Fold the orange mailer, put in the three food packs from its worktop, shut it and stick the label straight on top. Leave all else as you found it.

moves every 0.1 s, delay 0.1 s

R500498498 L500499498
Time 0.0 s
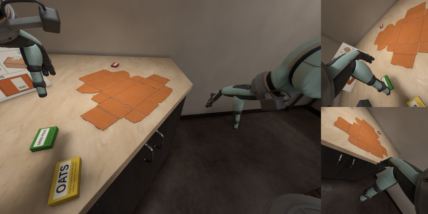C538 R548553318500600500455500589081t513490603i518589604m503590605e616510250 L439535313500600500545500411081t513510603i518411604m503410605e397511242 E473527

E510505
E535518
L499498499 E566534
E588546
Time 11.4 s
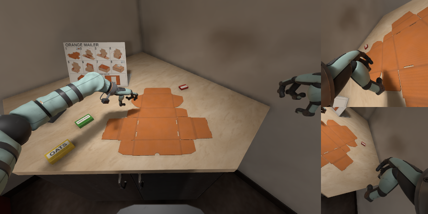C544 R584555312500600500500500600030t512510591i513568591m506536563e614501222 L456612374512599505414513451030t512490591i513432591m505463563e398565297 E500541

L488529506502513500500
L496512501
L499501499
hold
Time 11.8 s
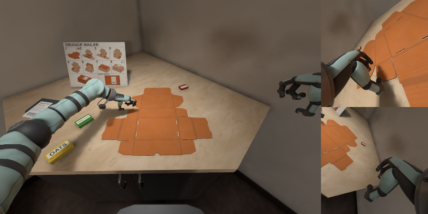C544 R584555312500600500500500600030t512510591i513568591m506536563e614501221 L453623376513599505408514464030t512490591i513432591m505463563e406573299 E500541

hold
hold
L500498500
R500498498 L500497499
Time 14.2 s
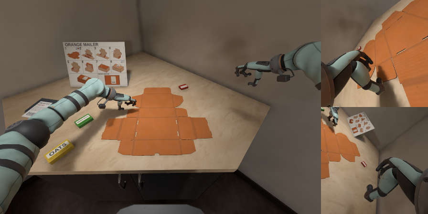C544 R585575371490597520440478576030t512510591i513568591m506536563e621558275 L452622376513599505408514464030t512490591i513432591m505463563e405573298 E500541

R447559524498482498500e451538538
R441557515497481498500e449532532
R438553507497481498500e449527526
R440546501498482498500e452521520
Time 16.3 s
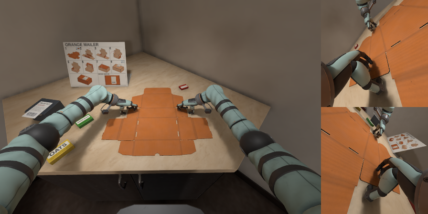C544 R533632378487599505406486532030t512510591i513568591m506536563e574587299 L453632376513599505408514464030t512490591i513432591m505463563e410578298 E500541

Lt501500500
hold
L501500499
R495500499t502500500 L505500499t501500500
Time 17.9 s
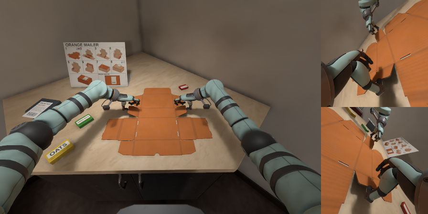C544 R526619378478597509409476534030t512509591i513568591m506536563e575587299 L460619377522597510411524462030t512490591i513432591m505463563e406575299 E500541

R473486501505511513500 L527486501506490487500t502497499
R468497502505514510500 L531496503505487490500
R466507502504515507500t501499500 L533506504503485493500t501501500
R470521502502516504500t499497501 L531521503502483496500t500503500
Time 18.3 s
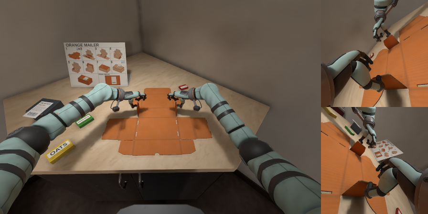C544 R515615380468593519420462546025t515515589i513568591m506536563e574593296 L471615379532593520422538451025t515485589i513432591m505463563e404577297 E500541

R475528502501516502500t499497501 L527528503502483498500t499503500e510500505
R481526500501511501500t499497500 L520525500502490499500t499503500e512502505
R489516497t499497500 L512515497t499503500
R501490496501498500500t499498500 L499491496500502500500
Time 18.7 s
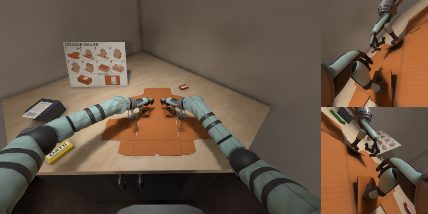C544 R505627380469592526431460560029t514511590i513568591m506536563e567600290 L481627379530591527433540438029t514489590i513432591m505463563e408579297 E500541

R513468497500494499500t499498500 L488468497499506502500
R525463497496491496500 L476463496496509505500t500502500
R534468495494489493500 L468468493494511507500t500501500
R539481487495490493500t500501500 L463480486495510506500t499500500
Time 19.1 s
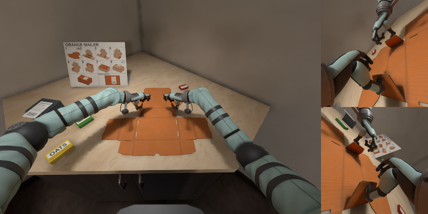C544 R512615379471594520423465554031t513509591i513568591m506536563e572596293 L474615378528594521425535444031t513491591i513432591m505463563e404574297 E500541

R541492479497492494500 L460492478497508505500t500499500
R541499474497493495500 L460499472497507505500
R541502472497493496500 L460503470497507505500
R541503472497493496500 L460504471497507504500
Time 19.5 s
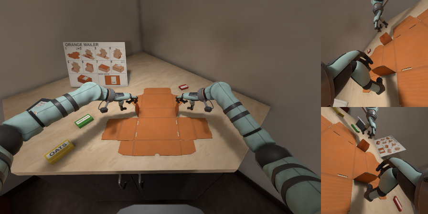C544 R530613370478597513415474546030t513510591i513568591m506536563e586593291 L456613368522597513416526452030t513490591i513432591m505463563e393570291 E500541

R541504472497493495500 L460504471497507504500e477494479
R541505472497493495500 L461504471497507505500
R540506473497493496500 L462506472497506505500
R536512475498494496500 L466512475498506504500
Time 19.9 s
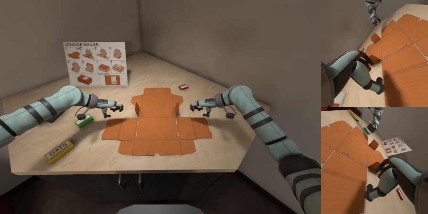C544 R548615358483598508409482537030t513510591i513568591m506536563e599592282 L439615356516598508410518460030t513490591i513432591m505463563e382567281 E500541

R529520479498495497500 L472520479498505503500
R517528488498497498500e499511489 L484528487
R506532496 L494532495
R500527499 L500527499
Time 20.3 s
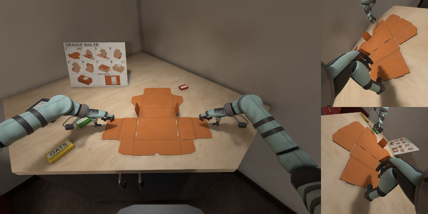C544 R558626351487599505406486532030t513510591i513568591m506536563e604595275 L429626349513599505408514464030t513490591i513432591m505463563e377569274 E500541

R498517499 L501517499
R499507498 L501507498
L501501498
hold
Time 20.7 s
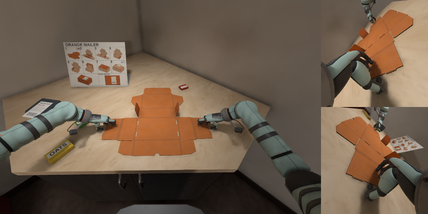C544 R558632351487599504406486532029t512511591i513568591m506536563e602598273 L429632349513599505408514464030t513490591i513432591m505463563e379574274 E500541

Rt501499500
R500500500
R498500499 L505499499
R495500499 L509499499t500501500
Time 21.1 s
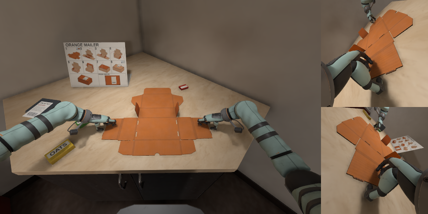C544 R558632351487599504406486532029t513510591i513568591m506536563e602598274 L429632349513599505408514464030t513490591i513432591m505463563e379574274 E500541

R494500499t501499500 L507499499
R494500499 L503498499
R496500499 L501496499t501500500
R497499499 L501493499
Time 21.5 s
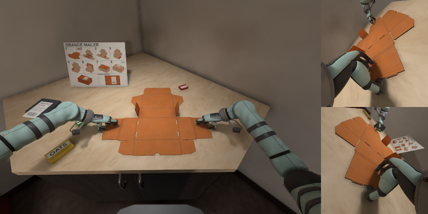C544 R556632351487599504406487532031t512509591i513568591m506536563e601598274 L431632349513599505408514464031t512491591i513432591m505463563e379574275 E500541

R497497499 L501490500
R498494499t501501500 L502488500
R498490499 L504486499
R497488499t501502499 L506482499t502498499
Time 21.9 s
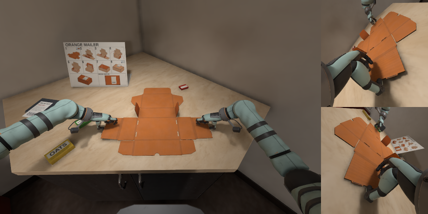C544 R556630351487599504406487532032t512508591i513568591m506536563e602598274 L432628349513599505408514464032t512492591i513432591m505463563e379572274 E500541

R496485499t502503499 L510478499t502497499e499487505
R493482499 L515476499
R489479499t502504498 L521476499t502496498
R485477498 L520480499
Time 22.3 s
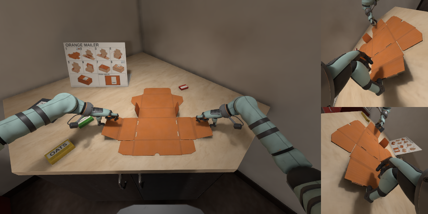C544 R553624351488599504406487532032t512508591i513568591m506536563e603595276 L437618349512599505408513464031t512491591i513432591m505463563e378566277 E500541

R478476499t503505498 L499491496
R479480499 L479501489t502498499
R501489496t500499500 L482500474t500501500
R521497489 L497496460t499502501
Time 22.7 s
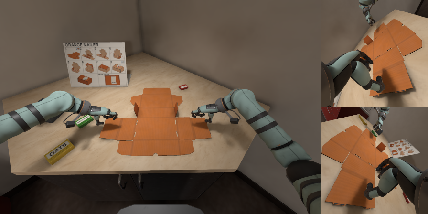C544 R547616350487599504406487532027t514513590i513568591m506536563e603593278 L434617345513599505408514464027t514487590i513432591m505463563e376565273 E500541

R519499473t499498501 L511495456
R506497460e516507471 L522495462t499502500
R493496458t499499500 L532498475
R482497463 L538503488
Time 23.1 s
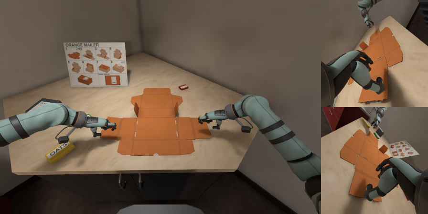C544 R552616339487599505406486532029t513511591i513568591m506536563e609594270 L440615329513599506408514464030t513490591i513432591m505463563e369560264 E500541

R468499476 L533513496
R461503488 L524522498e510516514
R465513493 L512528498
R475522495 L504529498
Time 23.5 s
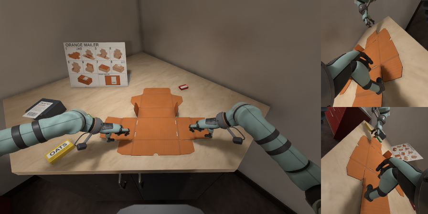C544 R539617329487599504406487532030t513510591i513568591m506536563e609597266 L453623327513599505408514464030t513490591i513432591m505463563e373565269 E500541

R488527496e484520492 L501523498
R497529497 L501515498
R500524498 L502506498
R500515499 L501500499
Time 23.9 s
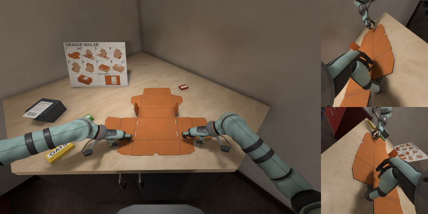C544 R534630328487599504406486532030t513510591i513568591m506536563e603605263 L454632327513599505408514464030t513490591i513432591m505463563e376571270 E500541

R499506500
R500501500
hold
hold
R500481500 L500481500
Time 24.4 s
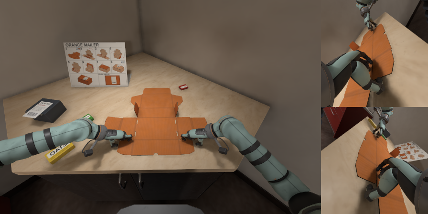C544 R534632328487599504406486532030t513510591i513568591m506536563e601606262 L454632327513599505408514464030t513490591i513432591m505463563e376572270 E500541

R501463500 L501463500
R503457502 L502457502
R508460506e509481516 L503460507500501499500
R520474517 L507473523501501496500
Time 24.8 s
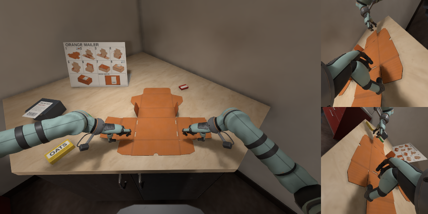C544 R534620329487599504406487532030t513510591i513568591m506536563e606600267 L454620327513599505408514464030t513490591i513432591m505463563e374564270 E500541

R532490529 L512488539502500494500
R537498535 L514495547503500493500
R537502535 L513500546503500493500
R531511529 L509515531503500495500
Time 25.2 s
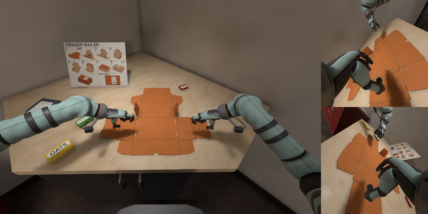C544 R548614342487599504406486532030t513510591i513568591m506536563e608592273 L459613345522597508409523466030t513490591i513432591m505463563e383570282 E500541

R524520521 L505530514502500497500
R513529510 L501535503
R503533502e486517497 L499533499
R499529499 L499525499
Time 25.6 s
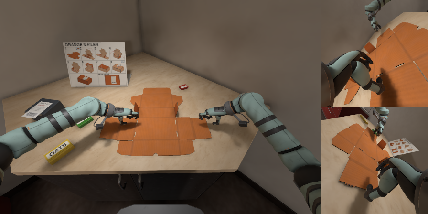C544 R557623350486599504406486532030t513510591i513568591m506536563e605594274 L461624352526596509410528466030t513490591i513432591m505463563e387578282 E500541

R498521499 L500516499
R499510499 L501508499
hold
R500500500
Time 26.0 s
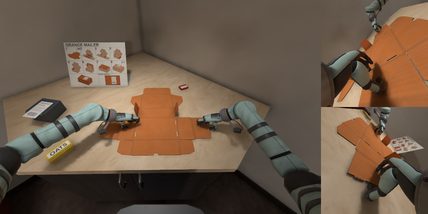C544 R557632351487599504406486532030t513510591i513568591m506536563e601599274 L461631352526596510410527466029t512489590i513432591m505463563e390582283 E500541

hold
R499500501
R495500501
R491500500 Lt501501501
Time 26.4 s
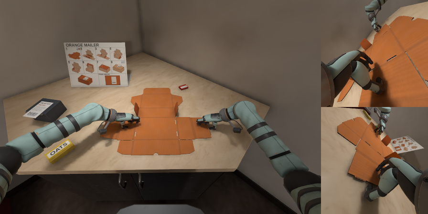C544 R556632351487599504406486532030t513510591i513568591m506536563e601599275 L461631353525596510410527466029t512489590i513432591m505463563e390582283 E500541

R493500500
R496499500t501500500 Lt501502501
R497497500
R497494500
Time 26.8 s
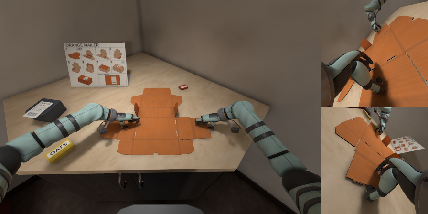C544 R554632351487599504406487532031t512509591i513568591m506536563e600599275 L461631353525596509410527466030t513490591i513432591m505463563e389582283 E500541

R497491500 Lt501501500
R496489499
R495486499t501501500
R494483500
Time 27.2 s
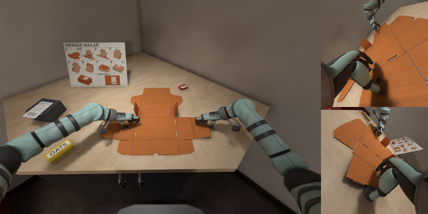C544 R554628351487599504406486532031t512509591i513568591m506536563e601597275 L461631353525596509410526466030t513490591i513432591m505463563e389582283 E500541

R490479500t502502500
R485476499
R479475499
R478479499
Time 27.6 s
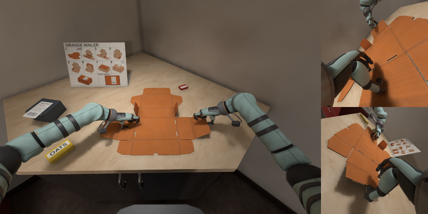C544 R549620351487599504406486532031t513509591i513568591m506536563e602595277 L461631353525596509410526466030t513490591i513432591m505463563e389582283 E500541

R498489497t501502499
R519498492t501502499 L500502499
R518500478 L500486499
R506497464t501501499e517506471 L501466499e491480502
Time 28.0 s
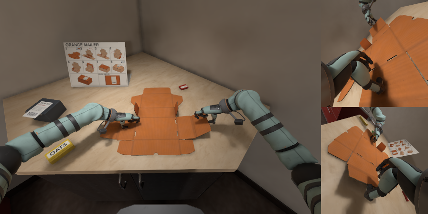C544 R552617348487599504406486532029t513511590i513568591m506536563e605593277 L461630352525596509410526466030t513490591i513432591m505463563e390582283 E500541

R499495457t500499500e515506469 L501454498t499500500
R497495459 L500456497
R497497474 L499473497
Rt499499500 L499491499
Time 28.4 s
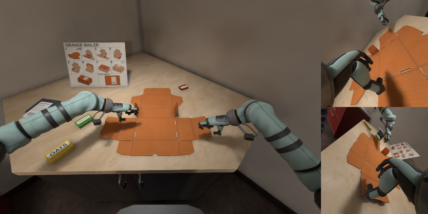C544 R551616332487599505406486532029t514511591i513568591m506536563e612595264 L461613352526596510410527466031t513491591i513432591m505463563e385572284 E500541

R499499499
hold
hold
hold
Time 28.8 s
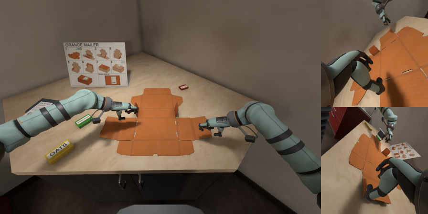C544 R551616330487599504406486532030t513510591i513568591m506536563e613595262 L461613352526596509410528466030t513490591i513432591m505463563e385571283 E500541

L500498497
R501498498 L500499497
L500499498
hold
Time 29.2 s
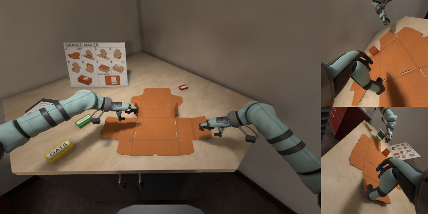C544 R552615330487599504406486532030t513510591i513568591m506536563e613595262 L461613352526596509410528466030t513490591i513432591m505463563e385571284 E500541

hold
R478497495500501500500 L493499480499500503500
R457497491 L486500460498500506500
R455505491e480516511 L482502453498500507500
R465517492 L482505455497501507500
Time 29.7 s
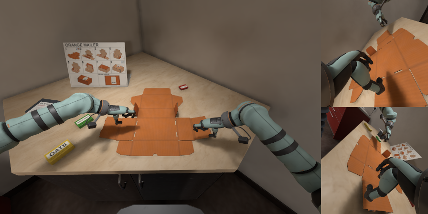C544 R542615329487599504407486533030t513510591i513568591m506536563e610596264 L458613343521597508409523466030t513490591i513432591m505463563e379568278 E500541

R480528495 L486515463497501505500
R494533499 L492525474498501503500
R500529500 L497531487499500502500
R500521499 L500533496
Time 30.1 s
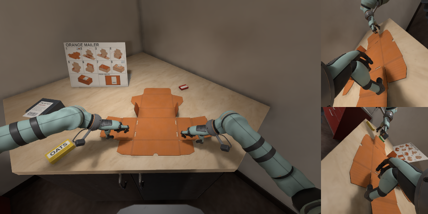C544 R533627327487599504407486533030t513510591i513568591m506536563e603604264 L452620328514599505407515466030t513490591i513432591m505463563e374565270 E500541

R499511499 L502527498
L502518498
L501508499
hold
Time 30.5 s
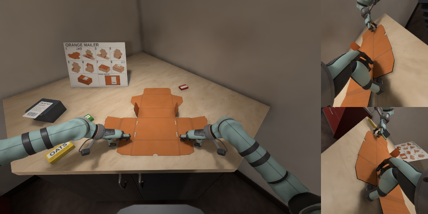C544 R532632327487599504407486533030t513510591i513568591m506536563e601607262 L452632327513599505407514465030t513490591i513432591m505463563e375572269 E500541

hold
R496500499 L505500500
R492500499 L509500500
R493499500t501499500 L507499499t500499500
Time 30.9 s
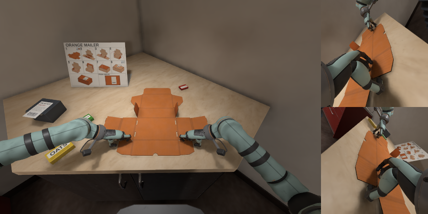C544 R531633327487599504407486533030t512510591i513568591m506536563e601607262 L453633327513599505407514465030t513490591i513432591m505463563e375572270 E500541

L503498499
R498496499 L502496499
R498493499t502502500 L502493499
R498490499 L503490499t502498499
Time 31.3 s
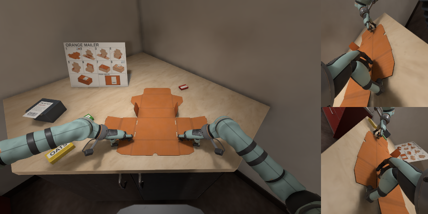C544 R530632327488599504407487533032t512508591i513568591m506536563e600607263 L454632327513599505407514466031t512491591i513432591m505463563e376572271 E500541

R498488498e499500502 L504488498
R496484498501501502500t502503499 L506484498501500498500t502497498
R492480499502501504500t502504498 L509480499501500496500t502497498
R488477499503502507500 L513477499502498493500
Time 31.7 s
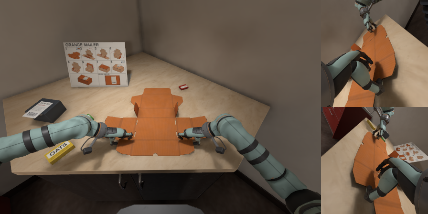C544 R529626327486599505407485533032t512507592i513568591m506536563e601606264 L455626327514599506407515466032t512492591i513432591m505463563e375569270 E500541

R483475499504504511500t502505498 L518476500504495489500t503496498
R479478501505508513500 L521479501505492487500
R477482501505511513500t499499500 L523482501506490488500t500501500
R472491500505513510500e471523488 L528491499505488491500t499502501
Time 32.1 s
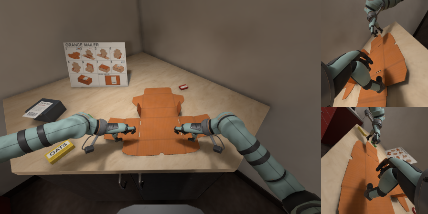C544 R522618328473596512412471538028t514512590i513568591m506536563e598608263 L462618327527596512413529461027t514487590i513432591m505463563e375570269 E500541

R468502500504514506500e462526486 L533501499504486493500
R470515502503516503500t500499500e458525481 L531515502503484496500t499502500
R475525502501516501500e459522476 L525525503501483499500
R482527500500511500500 L518526502500488500500
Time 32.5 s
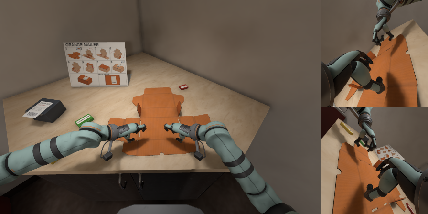C544 R509619329467591524426460554029t513511591i513568591m506536563e583619257 L476619329533591523426540446029t513489591i513432591m505463563e382587268 E500541

R489520498 L511520500
R499497498501499500500 L502498499501501501500
R508474499500496499500 L493474498500503501500
R516463499498494497500 L486463498498505502500
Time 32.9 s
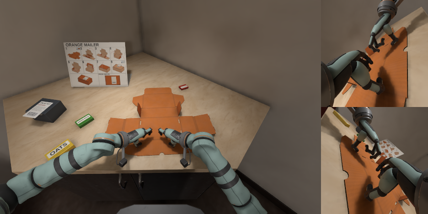C544 R504625329469591527431459560029t513511591i513568591m506536563e576622252 L480625330531591527431541440030t513490591i513432591m505463563e389598265 E500541

R521462499497493496500 L481462499497507504500
R522463499496493495500 L478462499496508505500
R522465498496493495500e524475530 L479465498496508505500
R514477498498495497500 L487477498498505504500
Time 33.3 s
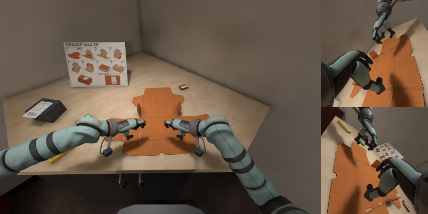C544 R513608329473594519422467554029t513510591i513568591m506536563e589611267 L471608329527594519423533446030t513490591i513432591m505463563e377573271 E500541

R505492499499498499500
hold
R500499499
hold
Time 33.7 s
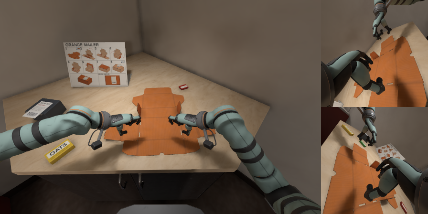C544 R515604329474595517420469552029t513510591i513568591m506536563e590610269 L469604328526595517421531448030t513490591i513432591m505463563e376570272 E500541

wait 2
R501500500 L501500500
hold
R500499499
hold
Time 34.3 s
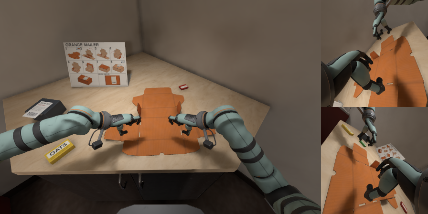C544 R515605329474595517420469552029t513510591i513568591m506536563e590610269 L469605329526595517421531447030t513490591i513432591m505463563e376570272 E500541

hold
R520506500498493496500 L498506519499505501500
R539513502496487493500 L495513540499510502500
R544517504496485492500e527483497 L496516548499511502500
R541519503496485492500e519486498 L496518545499510502500
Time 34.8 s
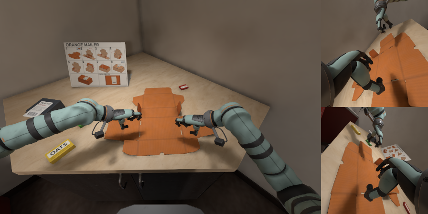C544 R526609330479597510412477542029t513510591i513568591m506536563e597606269 L468609340526596513415529455030t513490591i513432591m505463563e380569278 E500541

R532523501497489493500e512494495 L497526529500507501500
R522527500498493495500e504502492 L498534511
R511532498 L498536501
R502534498 L498532499
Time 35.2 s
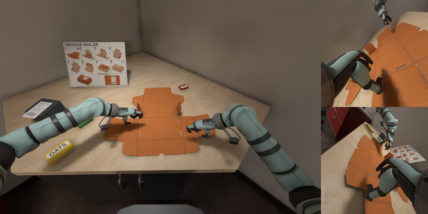C544 R539621330486599504405486529029t513510591i513568591m506536563e602603265 L466622351526596510412528462030t513490591i513432591m505463563e388577283 E500541

R499529498 L499525499
R499520499 L500516499
R499510500 L501508499
R499502500
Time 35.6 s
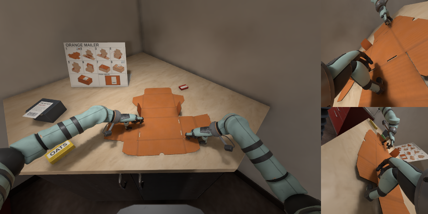C544 R539633330487599504405486529029t513511591i513568591m506536563e599608262 L466631351525596511412528462029t513489590i513432591m505463563e391584283 E500541

hold
Rt500499500
R499500501
R495500500 Lt501502501
